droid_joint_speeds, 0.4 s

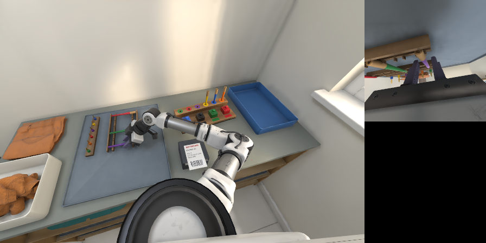R joints 50 65 -99 116 91 -56 141, 620 251 853, -11 70 -71, -99 -16 0, 30. Torso joints 678. Base. Camera 246 -6 1464, 62 -5 -78, -7 -100 0

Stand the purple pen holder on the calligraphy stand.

[0.00, -0.02, -0.02, -0.02, -0.01, 0.01, -0.02, 1.00, 0.000, 0.000, 0.000, 0.000]
